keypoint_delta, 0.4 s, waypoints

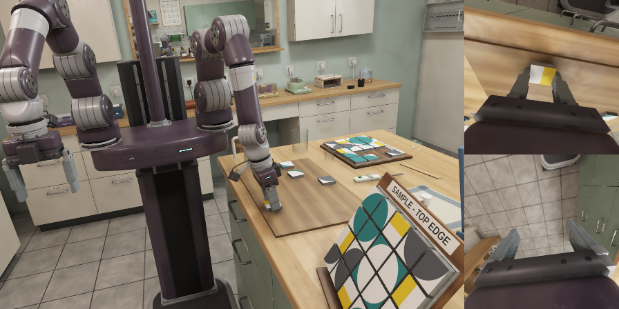R -421 283 630, 0 100 0, 97 0 23, 94. L 75 488 864, 20 98 5, -21 0 98, 45. Base. Camera 515, -3 35 93, 100 9 0

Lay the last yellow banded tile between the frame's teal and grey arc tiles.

R501500500499500501499500501 L520476513501499495498499507 B500500500
